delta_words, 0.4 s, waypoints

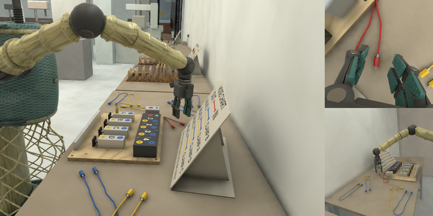R 106 441 1202, -3 100 4, 88 1 47, 50. Base. Camera 501, 1 33 94, 100 -3 0

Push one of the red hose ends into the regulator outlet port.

R left 7 up 5 away 12 tipaway 1 tipleft 1 B500500500
